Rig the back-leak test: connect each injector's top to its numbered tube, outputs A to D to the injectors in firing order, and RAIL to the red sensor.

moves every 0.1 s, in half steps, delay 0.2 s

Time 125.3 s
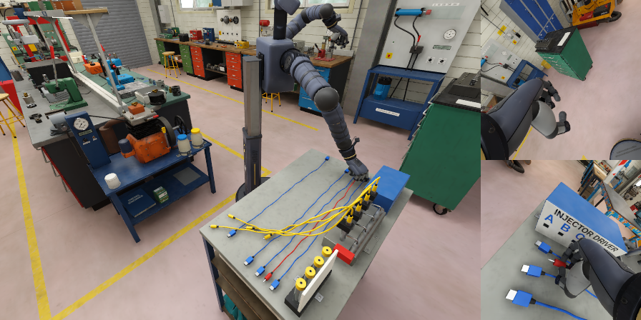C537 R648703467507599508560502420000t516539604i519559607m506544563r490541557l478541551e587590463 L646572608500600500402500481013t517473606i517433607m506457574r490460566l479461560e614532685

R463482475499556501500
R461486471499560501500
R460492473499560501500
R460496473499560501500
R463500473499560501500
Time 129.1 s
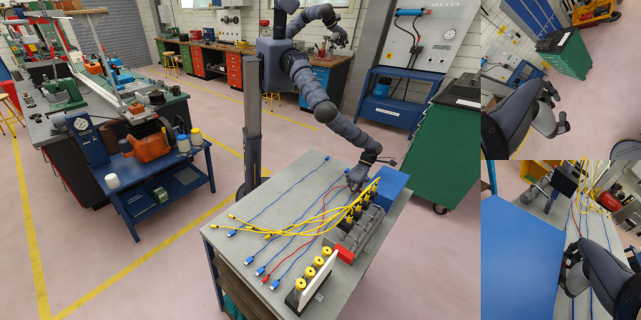C537 R637702442506599492418500443000t516539603i518560607m506545562r490542556l478541551e591609470 L646572609500600500402500481013t517473606i517433607m506457574r490460566l479461560e614532685

Rm499496507
Rm500496508
Rm500497508
Rm500496507
Rm500496507
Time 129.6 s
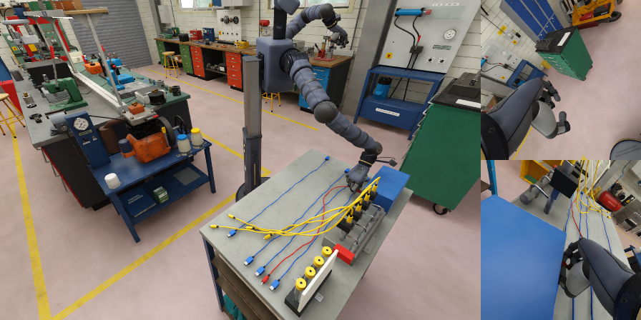C537 R637702442506599492418500443000t516540603i519560607m506540570r490543556l478541551e591609470 L646572609500600500402500481013t517473606i517433607m506457574r490460566l479461560e614532685

Rm500497507
hold
hold
R505498494
R511498491m500498507
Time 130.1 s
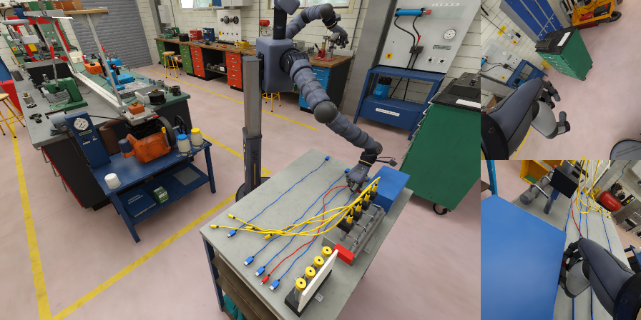C537 R637702442506599492418500443000t516540603i519560607m506535580r490543556l478541551e591609470 L646572609500600500402500481013t517473606i517433607m506457574r490460566l479461560e614532685

R516498488m500498508
R520498486m500498508
R522496484m500501508
R522498482m500503507
Rm500505506
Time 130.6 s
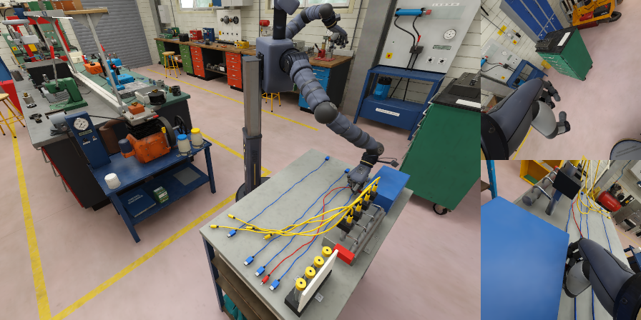C537 R638702441505600492418500443000t515540604i518561608m506531585r490543556l478541551e593610471 L646572609500600500402500482013t517473606i517433607m506457574r490460566l479461560e614532685

R520500483
hold
hold
R520498480
R524496479
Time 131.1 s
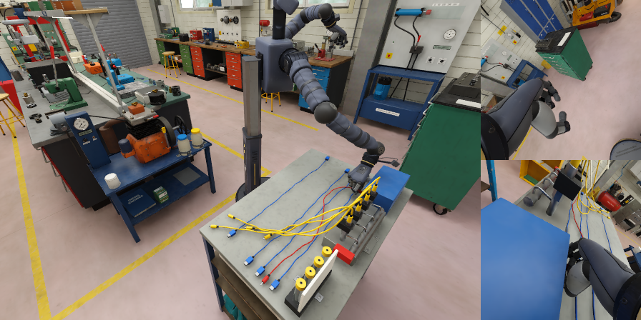C537 R639702441505600492418500443000t515541604i518562608m506532585r490543556l478541551e593611471 L645572610500600499402500482013t517473606i517433607m506457574r490460566l479461560e614532685

hold
hold
hold
R520500483
hold
R509500492
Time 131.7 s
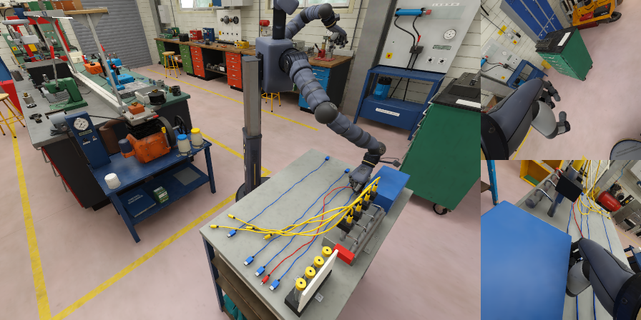C537 R639702440505600492418500443000t515542604i518563608m506533585r490543556l478541551e593611472 L645572609500600499402500481013t517473606i517433607m506457574r490460566l479461560e614532685

R499500501500500500500
R497500503
hold
hold
hold
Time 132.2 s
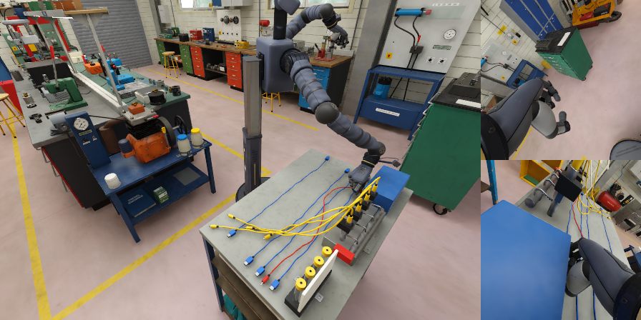C537 R639702441505600492418499443000t516541604i518563608m506533586r490543556l478541551e592610471 L647572608500600500402500481013t517473606i517433607m506457574r490460566l479461560e614532685

Rt504520484i505473482m500501499
Rt502507496i502489496m500501500
Rt500499500i500501500m500500501
R500498503t500498500i499502500
Rt500497499i499503499
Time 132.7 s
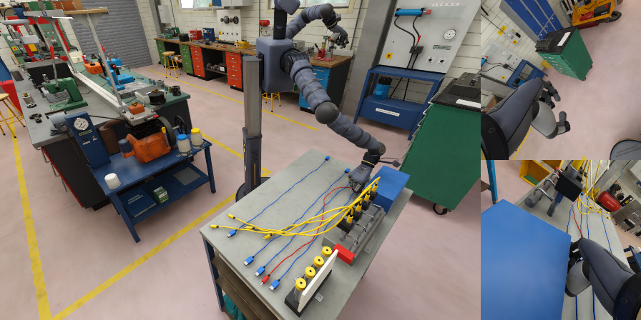C537 R639702441505600492418500443000t516541604i519562609m506533584r490543556l478541551e592610471 L646572608500600500402500481013t517473606i517433607m506457574r490460566l479461560e614532685

Rt500496499i500503499
Rt500487502i499508498m500503496r500498503l500500503
Rt500488503m500509490r500497504l500499503
Rt501491503i499503500m500508493r500500505l501498506
Rt501497500i500497500m500506495r500500503l500499504
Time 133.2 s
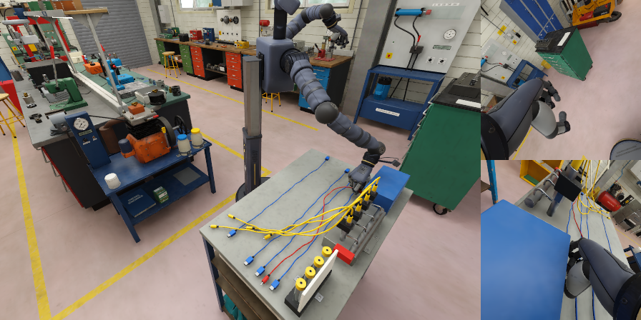C537 R639702441505600492418500443007t516531606i518570608m506535583r490542558l478541552e592610471 L646572609500600500402500481013t517473606i517433607m506457574r490460566l479461560e614532685

Rm500503498r500500502l500500503
Rm500502498r500500502l500500502
Rr500500502
R499494501r500500502
R496488504500498500500r500500502l501500501
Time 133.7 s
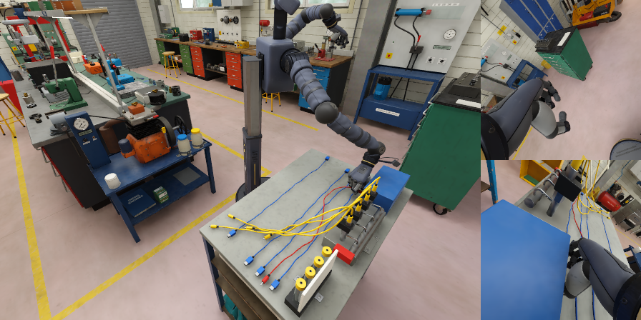C537 R639702441505600492418500443016t517525606i517569607m506543575r490541563l478540558e592610471 L646572609500600500402500481013t517473606i517433607m506457574r490460566l479461560e614532685

R493480507500492500500
R494474510500488500500r500500501
R495472517500480500500r500499501
R497472527500472500500l500499501
R501478535500462500500
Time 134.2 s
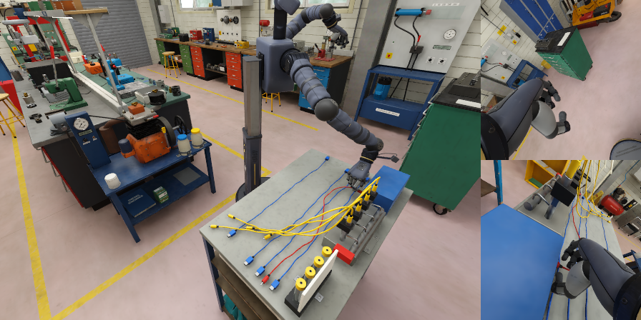C537 R638696444506600492424499435016t517525606i517569607m506543575r490541565l479540559e590602467 L646572609500600500402500481013t517473606i517433607m506457574r490460566l479461560e614532685

R504484541500454500500
R507490546500446500500
R510496549500442500500
R512498550500440500500
R513498549501438499500
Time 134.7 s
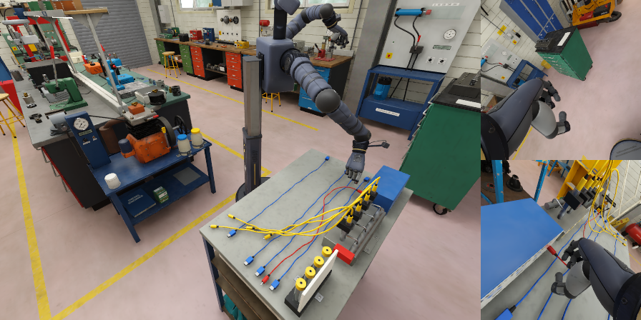C537 R639693455509599495459499409016t517525606i517569607m506543575r490540566l478539560e588592464 L646572609500600500402500481013t517473606i517433607m506457574r490460566l479461560e614532685

R516498549501438499500
R517498547500440500500
R521498548500440500500
R521498545500440500500
R521502543500442500500
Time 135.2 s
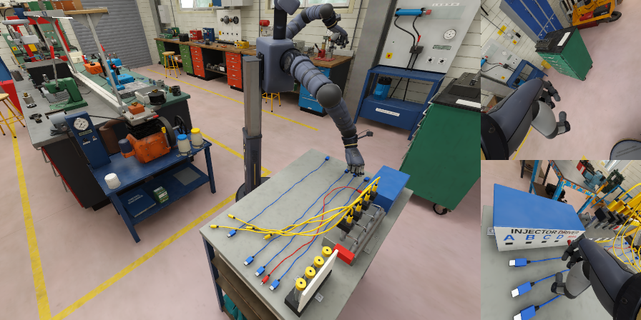C537 R644692468510599501516499401016t517525606i517569607m506543575r490540566l478539560e588587463 L646572609500600500402500481013t517473606i517433607m506457574r490460566l479461560e614532685

R522506538501446499500
R520514531501452499500
R517522523500460500500
R512526513500470500500
R510526506501478499500
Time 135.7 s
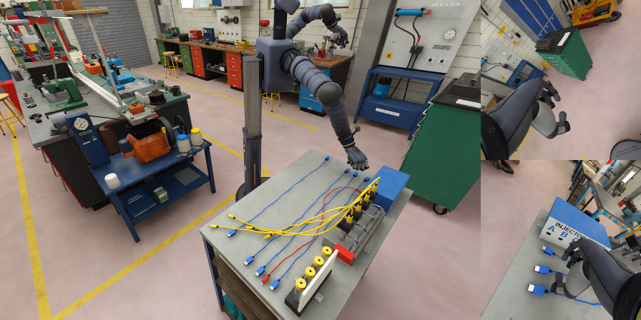C537 R649694477509599505557499418016t517525606i517569607m506543575r490540566l478539560e588586463 L646572609500600500402500481013t517473606i517433607m506457574r490460566l479461560e614532685

R506522502501488499500
R503518500500496500500
R501508499
hold
R500500500
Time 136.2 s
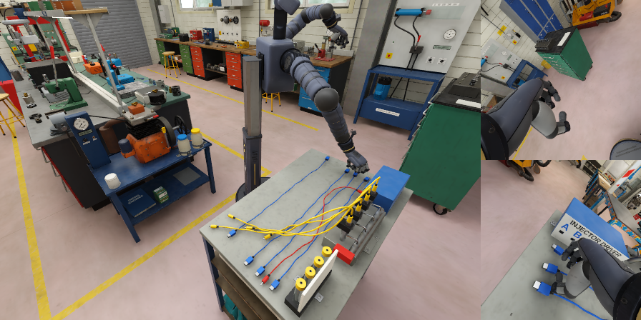C537 R651700479508599507568500427016t517525606i517569607m506543575r490540566l478539560e587592463 L646572609500600500402500481013t517473606i517433607m506457574r490460566l479461560e614532685

hold
hold
hold
R498506493499492499500t500503499i500497499m500500499l500500499
R493514486499486499500t501512496i502489495m500500497r500500498l501501498
R489524482500482500500t501505499i501495499m500500499r500500499l501501499
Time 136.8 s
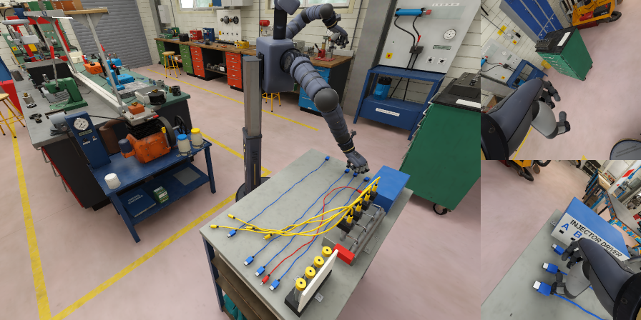C537 R651700479508599507568499427016t517525606i517569607m506543575r490540566l478539560e587592464 L646572609500600500402500481013t517473606i517433607m506457574r490460566l479461560e614532685

R489532485501482499500t501513496i502489496m500500498r500501498l500501498
R494532492501488499500t500494502i499505503m500500502r500500501l500500501
R500528500500494500500
R508520509t499491503
R512510516r500500501
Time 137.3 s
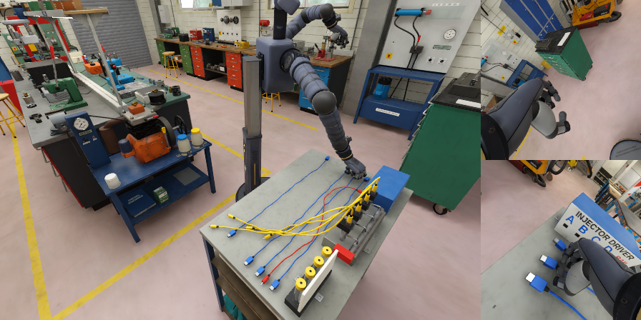C537 R649708475508599508578499437004t518533604i518562606m506543573r490540565l479539559e585595464 L646572608500600500402500481013t517473606i517433607m506457574r490460566l479461560e614532685

R512504513e507508504
R506504508
hold
hold
Rt501499501
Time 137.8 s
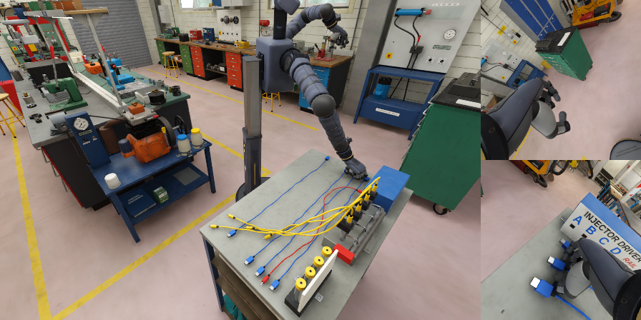C537 R651710478508599508578499438012t517528606i518567608m506543574r490540566l479539559e586599465 L646572609500600500402500481013t517473606i517433607m506457574r490460566l479461560e614532685

hold
hold
Rt501504501i500495500
hold
hold
Rt501503500i501495500
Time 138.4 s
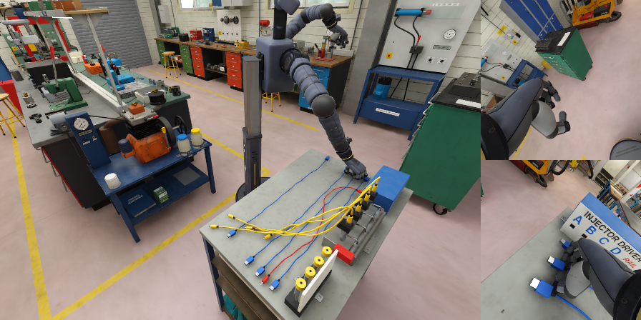C537 R651710478508599508578499438010t517529606i518564608m506543574r490540566l479539559e586599465 L646572609500600500402500481013t517473606i517433607m506457574r490460566l479461560e614532685

hold
Rt501507496i502491495m500500499r500500499l500500499
Rt502520489i504481487m500500497r500500497l500500497
Rt504530479i506473477
Rt505531478i507473476m500500497r500500497l501501497
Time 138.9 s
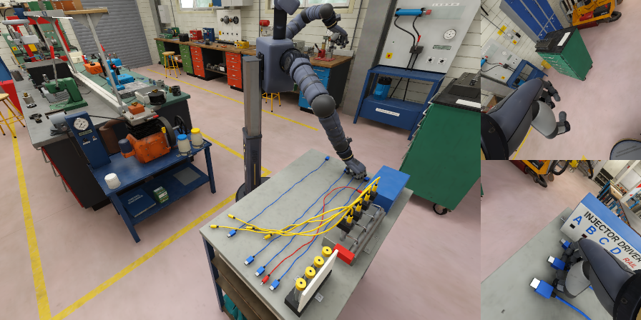C537 R652710478508599508578499438006t518531606i519560607m506543574r490540565l479539559e586599465 L646572609500600500402500481013t517473606i517433607m506457574r490460566l479461560e614532685

Rt505533476i507470475m500500497r500500497l501501498
Rm500500497l501501498
Rt504531476i508469474m500500497r500500497l500500498
Rm500500497l500500498
R500500500m500500497r500501497l500500498
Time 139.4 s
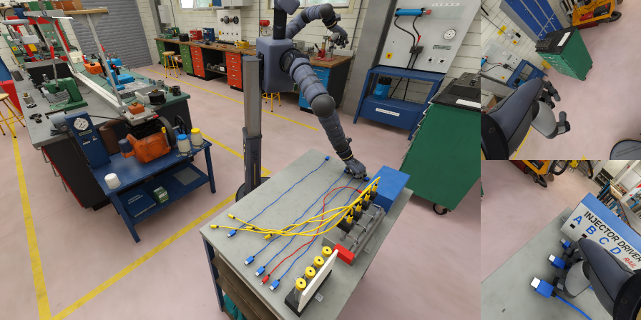C537 R651710478508599508578499438004t518534606i518562608m506543569r490540561l479540555e586599465 L646572609500600500402500481013t517473606i517433607m506457574r490460566l479461560e614532685

R500492500500502500500
R499480499500506500500m500500497r500501498l500501498
R497464497500512500500
R496456496500518500500
R490458491500530500500m500502499r499501499
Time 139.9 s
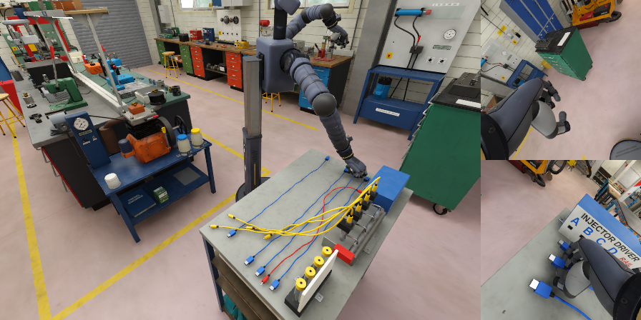C537 R651706478508599507575499434004t518534606i518563608m506543564r490541557l478541551e586595464 L646572608500600500402500481013t517473606i517433607m506457574r490460566l479461560e614532685

R484466485500542500500
R479474479501552501500
R474482475501558501500
R471488472499560501500
R473490473499560501500
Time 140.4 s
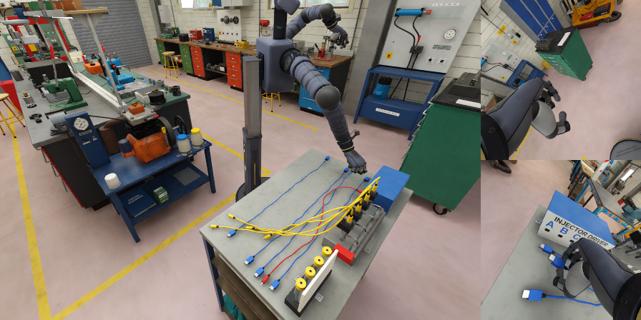C537 R647698474510599505548499412005t518535606i518563608m506545563r490542556l478541551e587590463 L646572609500600500402500481013t517473606i517433607m506457574r490460566l479461560e614532685

R473494473501560501500
R473500471500560500500
R473504471499560501500
R478506473501560501500
R488510474500560500500
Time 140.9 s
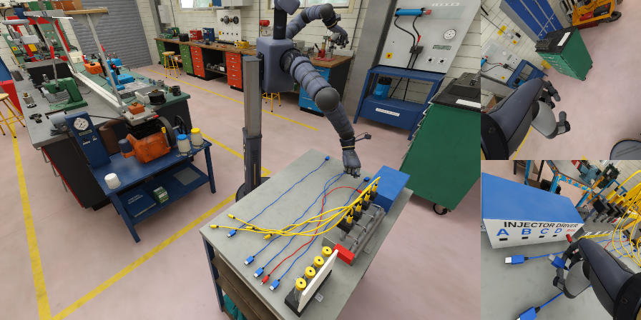C537 R640696466511599498493499400005t518535606i518563608m506545563r490542556l478541551e587592464 L646572609500600500402500481013t517473606i517433607m506457574r490460566l479461560e614532685

R500516473499560501500
R513518474499558501500
R518518476500552500500t503529477i508467473r500501499
R520516478500540500500
R519510482500526500500
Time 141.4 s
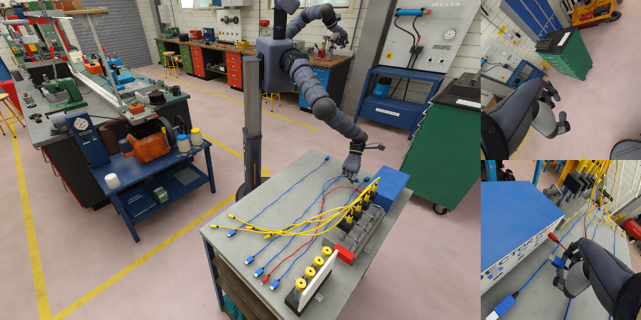C537 R639700458508599494441499419005t518535606i518563608m506545563r490542556l478541551e588603467 L646572609500600500402500481013t517473606i517433607m506457574r490460566l479461560e614532685

R513504488500512500500
R507500493
hold
hold
hold
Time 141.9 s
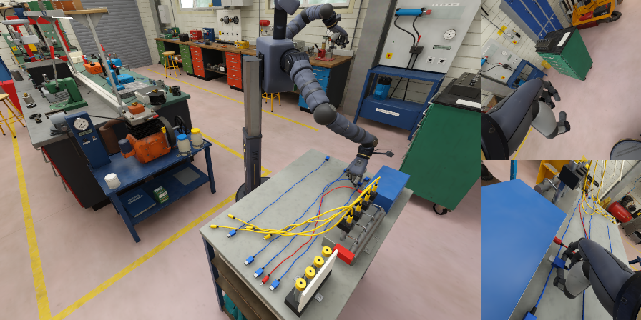C537 R643702455506600493428499430005t518535606i518563608m506545563r490543556l478541551e591611471 L646572609500600500402500481013t517473606i517433607m506457574r490460566l479461560e614532685

R504498496499504499500
R509498492497508497500
R512498492498508496500
R512498492
R511500491499502499500
R509500490
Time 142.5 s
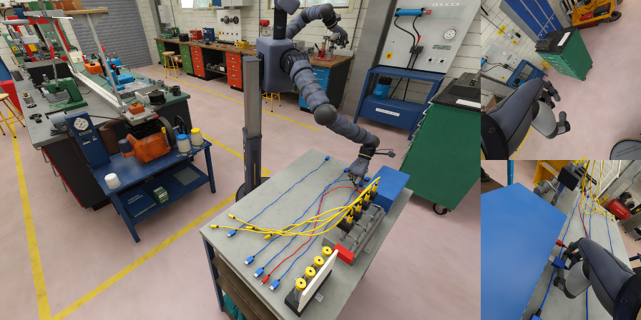C537 R645701453508599491425500434005t517535606i518563608m506545563r490543556l478541551e592612472 L646572609500600500402500481013t517473606i517433607m506457574r490460566l479461560e614532685

R508500491
R509498492
R508498494
Rt505528478i508466472
hold
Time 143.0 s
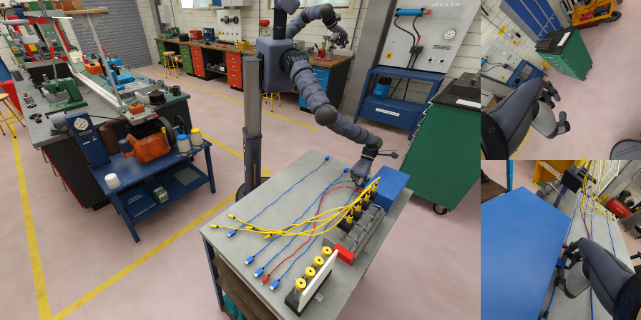C537 R646702451508599491425500434004t516536606i518564608m506545563r490543556l478541551e594614473 L646572609500600500402500481013t517473606i517433607m506457574r490460566l479461560e614532685

hold
R504498498
R500498500500498500500
R495498503500496500500
R489498509500494500500
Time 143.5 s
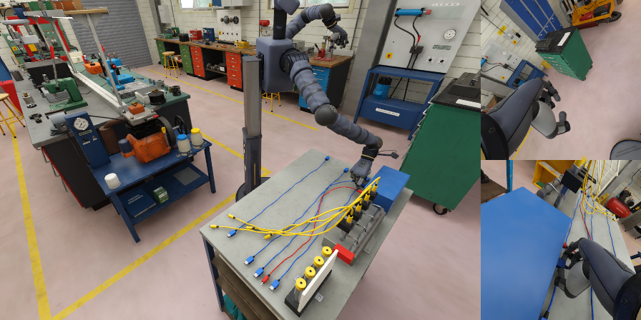C537 R646702451508599490425500434004t517536606i518564608m506545563r490543556l478541551e593613473 L646572609500600500402500481013t517473606i517433607m506457574r490460566l479461560e614532685

R485498514500494500500
R485500514501496501500
R489500509501496501500
R493500505
R496500502
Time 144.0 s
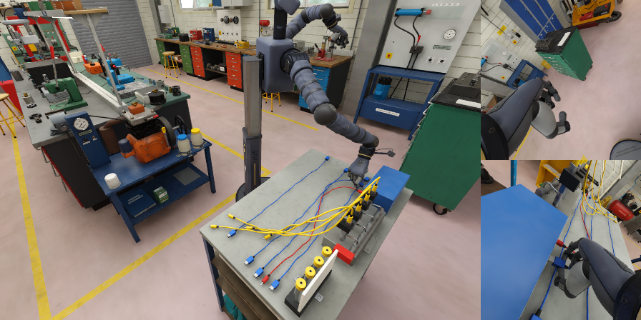C537 R644701453508599491427500431004t517536606i518564608m506545563r490543556l478541551e591611471 L646572609500600500402500481013t517473606i517433607m506457574r490460566l479461560e614532685

R499500501
hold
hold
R504500498504506504500
R507500495507514507500
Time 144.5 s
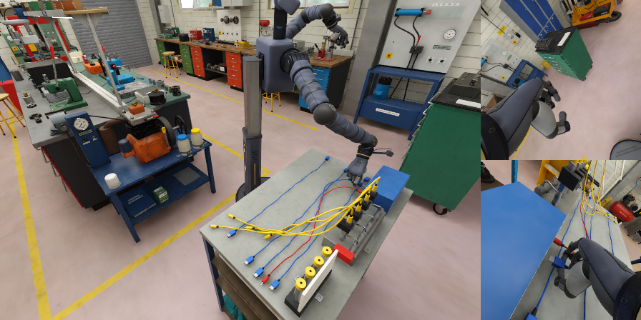C537 R643702454508599491428500430004t517536606i518564608m506545563r490543556l478541551e591611471 L646572609500600500402500481013t517473606i517433607m506457574r490460566l479461560e614532685

R509502492509518508500
R508502494509516508500
R505500497506508505500
hold
hold
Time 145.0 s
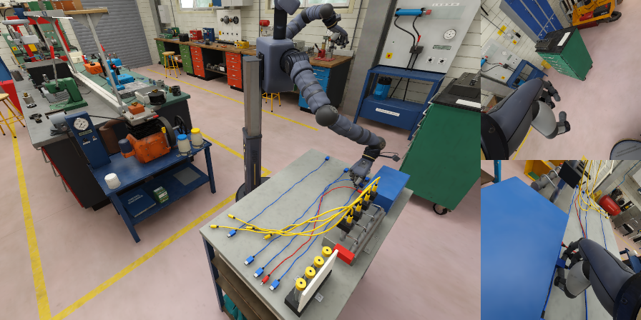C537 R645702453501600498420500439004t517536606i518564608m506545563r490543556l478541551e595615474 L647572608500600500402500481013t517473606i517433607m506457574r490460566l479461560e614532685

R500498497500502500500
R502500494
R508500491
R511500491
R508500494
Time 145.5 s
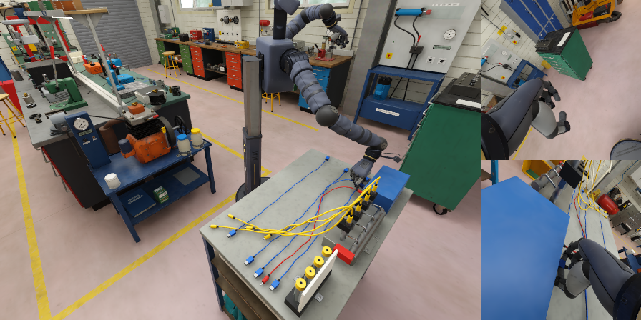C537 R645702452501600498420500440004t517536606i518564608m506545563r490543556l478541551e595615475 L646572609500600500402500481013t517473606i517433607m506457574r490460566l479461560e614532685

R510498495t506527479i508466471
hold
R508500494
hold
hold
